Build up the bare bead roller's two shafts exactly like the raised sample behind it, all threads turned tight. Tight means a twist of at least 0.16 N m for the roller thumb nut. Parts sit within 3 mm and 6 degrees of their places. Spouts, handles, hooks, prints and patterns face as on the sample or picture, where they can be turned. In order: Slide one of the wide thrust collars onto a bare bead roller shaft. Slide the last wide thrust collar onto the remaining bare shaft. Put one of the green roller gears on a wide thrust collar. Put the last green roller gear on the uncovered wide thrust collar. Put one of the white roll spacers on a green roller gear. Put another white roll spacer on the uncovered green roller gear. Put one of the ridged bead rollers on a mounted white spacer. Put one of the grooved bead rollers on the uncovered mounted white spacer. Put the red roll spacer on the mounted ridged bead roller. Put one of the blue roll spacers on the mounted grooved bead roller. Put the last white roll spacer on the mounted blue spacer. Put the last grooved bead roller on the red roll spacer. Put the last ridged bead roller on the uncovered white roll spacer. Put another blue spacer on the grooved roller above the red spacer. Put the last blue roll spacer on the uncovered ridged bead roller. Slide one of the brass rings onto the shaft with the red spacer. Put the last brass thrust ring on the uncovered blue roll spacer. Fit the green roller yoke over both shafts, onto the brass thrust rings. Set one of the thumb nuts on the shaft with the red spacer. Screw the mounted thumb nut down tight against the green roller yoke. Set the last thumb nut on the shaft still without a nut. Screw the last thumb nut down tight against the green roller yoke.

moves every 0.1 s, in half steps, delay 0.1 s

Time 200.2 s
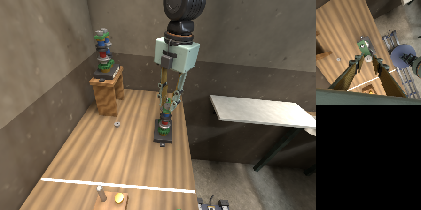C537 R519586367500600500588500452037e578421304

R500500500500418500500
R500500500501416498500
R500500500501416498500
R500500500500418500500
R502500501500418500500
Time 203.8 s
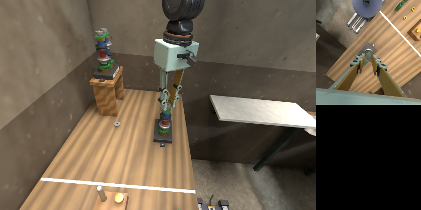C537 R519586367501600500415500447029e577421304

R500500500500510500500
R500500500500532500500
R500500500500554500500
R500500500500572500500
R500500500500580500500
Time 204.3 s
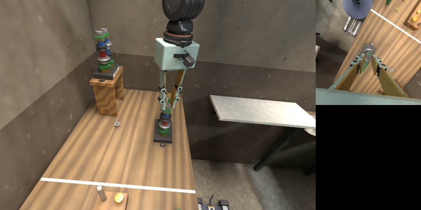C537 R519586367500600500402500480029e577421304

R500500500500582500500
R500500500500582500500
R500500500500584500500
R500500500500584500500
R500500500500582500500
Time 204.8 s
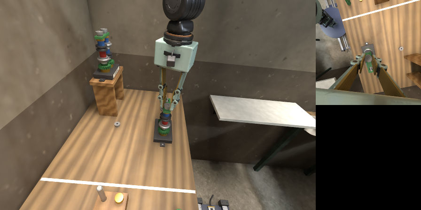C537 R519586367500600499416500554029e577421304

R500500500500582500500
R500500500500584500500
R500500500500584500500
R500500500500582500500
R500500500500582500500
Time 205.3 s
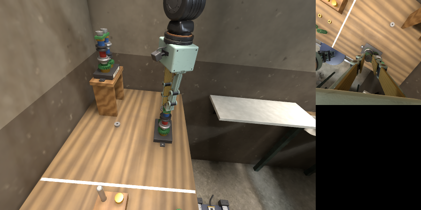C537 R519586367500600500478500598029e577421304

R500500500500582500500
R500500500500584500500
R500500500500584500500
R500500500500582500500
R500500500500582500500
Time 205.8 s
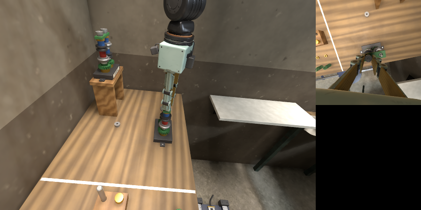C537 R519586367499600500552500585029e578421304

R500500500500584500500
R499500502500584500500
R499500502500582500500
R499500502500582500500
R500500500500584500500
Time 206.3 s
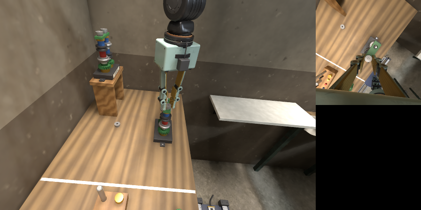C537 R519586367500600500597500524029e577421304

R500500500500584500500
R500500500500582500500
R499500502500582500500
R499502502500584500500
R500502500500584500500
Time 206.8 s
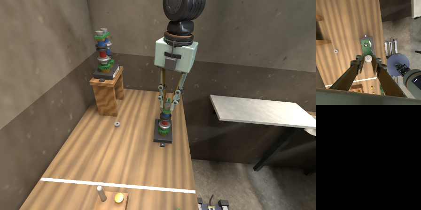C537 R519586367500600500586500449029e577421304

R500502500500582500500
R500502500500582500500
R502502501500584500500
R502502501500584500500
R502502501500582500500
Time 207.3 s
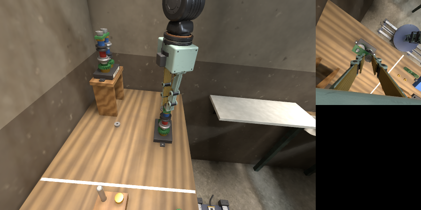C537 R519586367500600500526500403029e577421304

R500502500500582500500
R500502500500584500500
R500502500500584500500
R502502501500572500500
R502502501500558500500
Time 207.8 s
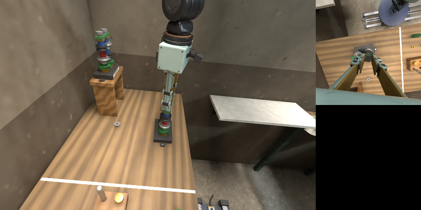C537 R519586367500600500454500411029e577421304

R500502500500536500500
R500502500500514500500
hold
hold
R500502500500500500510
R500502500500500500507
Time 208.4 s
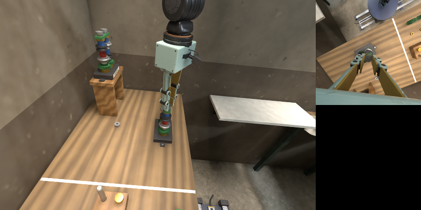C537 R519586367500600500440500420029e577421304

hold
R500500500
R500498500500490500500
R500498500500472500500
R500500500500450500500
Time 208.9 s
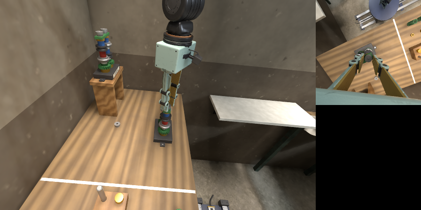C537 R519587367500600500447500415036e577421304

R500500500500432500500
R500500500500420500500
R500500500500416500500
R500500500500418500500
R500500500500418500500
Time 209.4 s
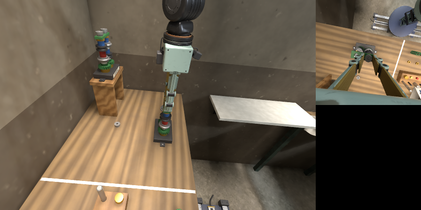C537 R519587367500600500516500401036e577421304

R500500500500416500500
R500500500500416500500
R500500500500418500500
R500500500500418500500
R500500500500418500500
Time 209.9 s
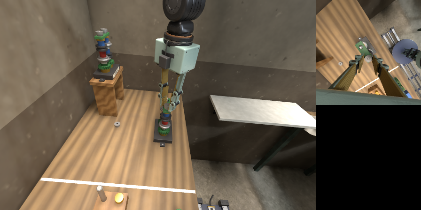C537 R519587367500600501580500440036e577421304

R500500500500418500500
R500500500500416500500
R500500500500416500500
R500500500500418500500
R500500500500418500500
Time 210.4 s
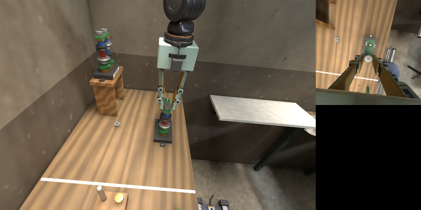C537 R519587367499600500599500513036e577421304

R500500500500418500500
R500500500500416500500
R500500500501416498500
R500500500501418498500
R500500500500418500500
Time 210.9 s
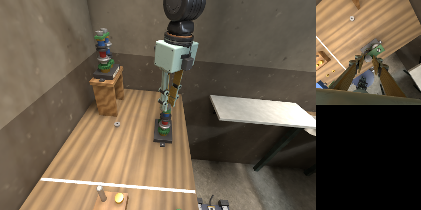C537 R519587367500600500561500579036e577421304

R502500501500418500500
R500500500500418500500
R498500499500416500500
R500500500500416500500
R500500500500418500500
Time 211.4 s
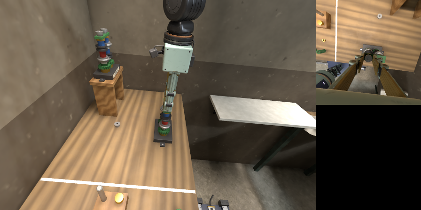C537 R519587367500600500488500599036e577421304

R500500500500418500500
R500500500500416500500
R500500500500416500500
R500500500500418500500
R500500500500418500500
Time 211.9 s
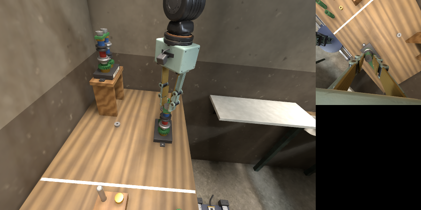C537 R519586367500600500422500563036e577421304

R500500500500418500500
R500500500500418500500
R500500500500416500500
R500500500500416500500
R500500500500418500500
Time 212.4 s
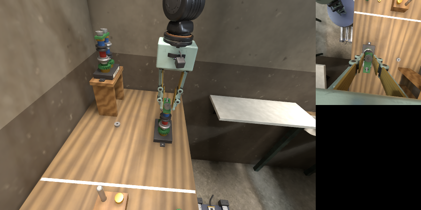C537 R519586367500600500400500490036e577421304

R500500500500426500500
R500500500500438500500
R500500500500460500500
R500500500500482500500
hold
